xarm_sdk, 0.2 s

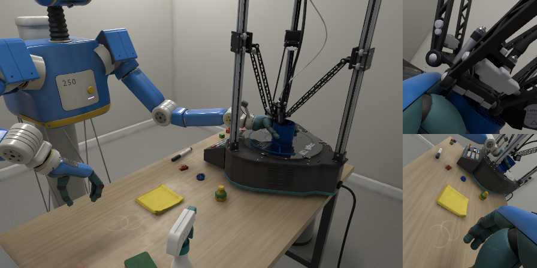R 515 -270 148, 0 0 -100, 39 92 0, 42, tips 15 18 124, 21 75 126, 4 76 125. L 815 393 195, 90 -40 -17, -40 -92 0, 77, tips 15 2 125, 21 -93 126, 4 -88 126. Base. Camera 1169 -613 644, -54 73 -41, 80 60 2
right.set_servo_cartesian([515.4, -270.5, 147.9, -180.0, 0.1, 157.3])
right.set_gripper_position(375)
right.move_thumb(15.1, 18.1, 124.1)
right.move_index(21.1, 75.3, 125.7)
right.move_middle(4.0, 75.6, 125.3)
left.set_servo_cartesian([815.5, 392.9, 195.0, 179.0, -80.3, -22.7])
left.set_gripper_position(685)
left.move_thumb(15.4, 1.6, 125.3)
left.move_index(20.6, -93.4, 126.1)
left.move_middle(4.4, -88.1, 125.7)
base.move(0.0, 0.0, 0.0)

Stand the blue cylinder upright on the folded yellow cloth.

right.set_servo_cartesian([515.6, -270.1, 147.9, -179.9, 0.1, 157.3])
right.set_gripper_position(376)
right.move_thumb(15.1, 17.9, 124.0)
right.move_index(21.1, 75.2, 125.7)
right.move_middle(3.9, 75.9, 125.1)
left.set_servo_cartesian([816.5, 392.5, 194.5, 178.4, -80.3, -22.2])
left.set_gripper_position(820)
left.move_thumb(15.4, 9.6, 123.8)
left.move_index(20.6, -100.5, 125.6)
left.move_middle(4.4, -105.1, 124.7)
base.move(0.0, -0.1, 0.0)
